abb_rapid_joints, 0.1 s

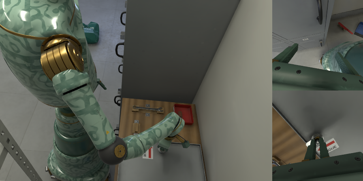R joints 24 46 -41 86 79 -94 -89, 400 -358 926, 0 1 -100, -63 -78 0, 12. L joints -20 6 -12 56 -78 6 -133, 187 192 688, 54 -21 -81, -62 -76 -21, 110. Torso joints 531. Base. Camera 69 -761 1888, 23 60 -76, 96 -26 9
T_ROB_R: MoveAbsJ [24.1,46.1,-41.4,85.6,79.0,-94.1,-88.6], vmax, fine, tool0;
T_ROB_R: g_MoveTo 11.7;
T_ROB_L: MoveAbsJ [-20.1,5.7,-12.4,55.8,-77.6,6.3,-132.8], vmax, fine, tool0;
T_ROB_L: g_MoveTo 110.0;
Set_torso [531.5];
Set_base [0.0,0.0,0.0];

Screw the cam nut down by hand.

T_ROB_R: MoveAbsJ [23.6,45.3,-40.0,85.4,78.9,-95.5,-62.1], vmax, fine, tool0;
T_ROB_R: g_MoveTo 0.0;
T_ROB_L: MoveAbsJ [-20.0,5.6,-12.3,55.8,-77.6,6.4,-133.0], vmax, fine, tool0;
Set_base [0.1,0.0,0.0];
